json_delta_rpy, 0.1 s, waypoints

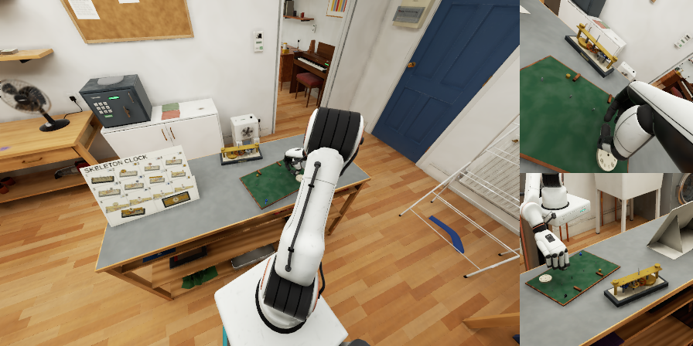R 528 -411 64, 0 0 -100, 100 -6 0, 0, tips 24 53 155, 26 80 157, 9 62 105, -14 57 94, -30 55 85. Camera 10 113 783, 60 -36 -72, -52 -86 0

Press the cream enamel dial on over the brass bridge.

{"arm": {"position": {"x": -0.6, "y": -0.1, "z": -0.4}, "rotation": {"roll": -0.1, "pitch": 0.0, "yaw": 0.3}, "thumb": {"thumb_x": 0.0, "thumb_y": 2.9, "thumb_z": 0.0}, "index": {"index_x": 0.0, "index_y": -5.4, "index_z": -0.6}, "middle": {"middle_x": -0.3, "middle_y": 0.0, "middle_z": 0.5}, "ring": {"ring_x": -0.1, "ring_y": 0.0, "ring_z": 0.0}, "little": {"little_x": 0.1, "little_y": 0.5, "little_z": -0.4}}}
